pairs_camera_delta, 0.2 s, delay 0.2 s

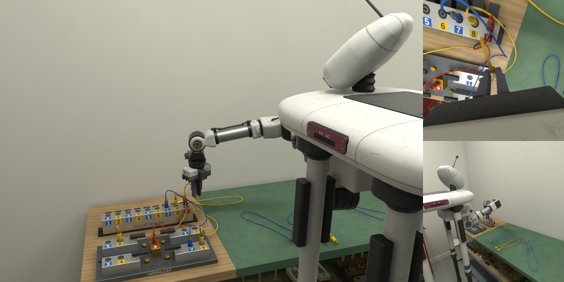R -60 211 1447, -3 94 34, 74 -21 64, 13. Base. Camera 774, -2 -96 -29

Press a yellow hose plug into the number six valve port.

position x=-42 y=+3 z=-8 rotation rx=+7.8 ry=+11.7 rz=+9.5 grip=-13 | base forward=+0 left=+0 turn_left=+0.0
